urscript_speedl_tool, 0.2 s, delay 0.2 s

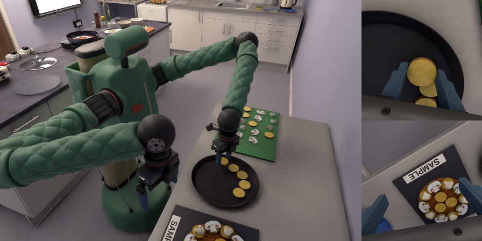R -54 552 431, 0 100 0, 61 0 79, 110. L 186 732 738, 0 100 0, 82 0 58, 43. Camera 775, 0 58 81, 100 -1 0

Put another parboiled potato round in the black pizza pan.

speedl(in_tool([-0.003, 0.001, 0.002, 0.00, 0.00, 0.00]), a=5) # right
rq_move(0) # right
speedl(in_tool([-0.004, 0.002, 0.037, 0.00, 0.00, 0.00]), a=5) # left
rq_move(162) # left
